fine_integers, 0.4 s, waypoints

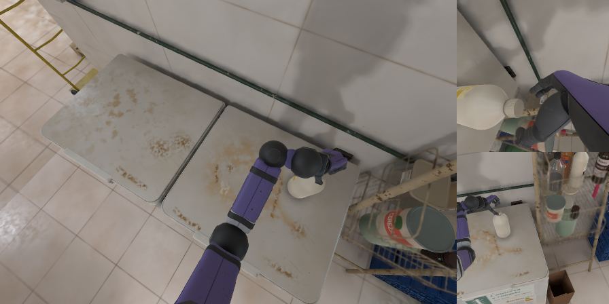R 557 -185 1197, -11 -53 -84, 98 -19 0, 70, tips 15 5 122, 24 90 123, 6 90 123, -9 31 78, -18 32 70. Base. Camera 249 28 1810, 32 18 -93, 49 -87 0
55692,-18460,119728,20952,17309,-6153,6966,1465,516,12209,2395,8954,12253,593,9010,12251,-880,3123,7829,-1787,3188,6967,0,0,0

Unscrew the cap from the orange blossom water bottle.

55568,-18286,118197,20866,17391,-6128,6001,1465,816,12209,2395,8254,12253,593,8510,12251,-872,3093,7747,-1765,3201,6973,6,-12,0
